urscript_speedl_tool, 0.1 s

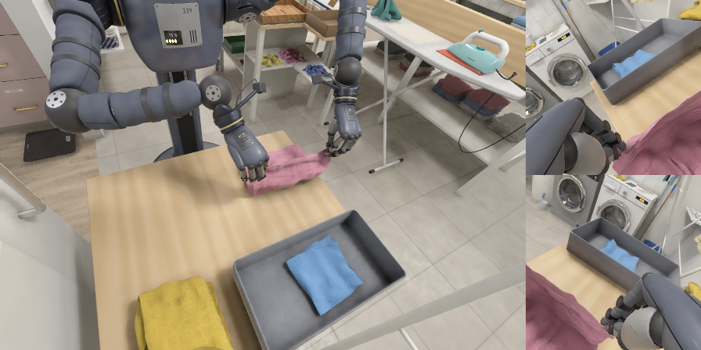R 48 481 397, 23 97 6, 56 -8 -82, 0, tips 12 46 122, 21 48 125, 5 51 128, -12 47 122, -27 49 109. L 252 481 497, -18 97 -14, -31 8 95, 0, tips 12 -47 122, 22 -49 125, 4 -51 128, -13 -47 122, -28 -49 109. Base. Camera 1389, 9 77 63, 99 -12 0

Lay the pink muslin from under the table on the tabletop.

speedl(in_tool([0.009, -0.087, 0.006, -0.31, -0.01, 0.02]), a=5) # right
rq_move(255) # right
set_thumb([0.000, 0.000, 0.000]) # right
set_index([0.000, 0.000, 0.000]) # right
set_middle([0.000, 0.000, 0.000]) # right
set_ring([0.000, 0.000, 0.000]) # right
set_little([0.000, 0.000, 0.000]) # right
speedl(in_tool([0.006, 0.088, 0.005, 0.35, -0.02, 0.00]), a=5) # left
rq_move(255) # left
set_thumb([0.000, 0.000, 0.000]) # left
set_index([0.000, 0.000, 0.000]) # left
set_middle([0.000, 0.000, 0.000]) # left
set_ring([0.000, 0.000, 0.000]) # left
set_little([0.000, 0.000, 0.000]) # left
set_base([0.000, 0.000, 0.00])
